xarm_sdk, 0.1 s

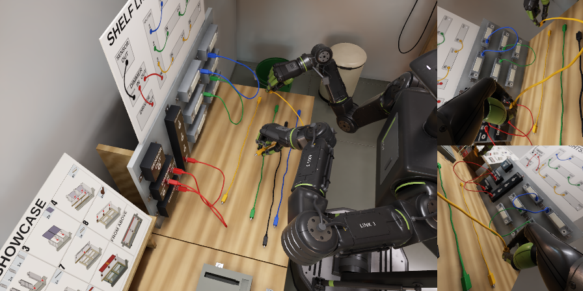R 484 -298 117, 53 11 -84, 63 62 47, 0, tips 18 37 124, 16 58 126, 7 45 62, -10 43 55, -22 42 50. L 449 45 194, 44 21 -87, -70 69 -18, 1, tips 15 -36 124, 16 -58 126, 6 -45 62, -10 -43 56, -22 -42 51. Base. Camera 365 675 1066, 20 -56 -80, -96 -28 -5
right.set_servo_cartesian([484.5, -298.0, 117.2, 151.0, 15.2, 126.7])
right.set_gripper_position(0)
right.move_thumb(17.6, 37.1, 124.3)
right.move_index(15.7, 58.3, 125.8)
right.move_middle(6.5, 45.1, 62.4)
right.move_ring(-9.8, 43.4, 55.4)
right.move_little(-22.0, 41.6, 50.4)
left.set_servo_cartesian([448.9, 45.2, 193.8, -168.1, 26.7, -128.9])
left.set_gripper_position(6)
left.move_thumb(14.9, -35.9, 124.2)
left.move_index(15.7, -57.8, 125.6)
left.move_middle(6.5, -45.3, 62.3)
left.move_ring(-10.1, -43.1, 55.8)
left.move_little(-22.1, -42.4, 50.5)
base.move(0.0, 0.0, 0.0)

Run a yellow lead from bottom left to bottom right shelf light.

right.set_servo_cartesian([489.5, -286.5, 110.1, 143.5, 14.8, 129.7])
right.set_gripper_position(1)
right.move_thumb(17.6, 57.1, 117.3)
right.move_index(19.7, 38.3, 117.8)
right.move_ring(-9.9, 43.6, 55.3)
right.move_little(-21.6, 41.6, 50.3)
left.set_servo_cartesian([458.2, 25.2, 191.1, -162.2, 26.5, -132.7])
left.set_gripper_position(0)
left.move_thumb(18.9, -56.9, 116.2)
left.move_index(19.7, -35.8, 116.6)
left.move_middle(6.4, -45.2, 61.8)
left.move_ring(-10.7, -42.6, 55.7)
left.move_little(-21.7, -42.4, 50.4)
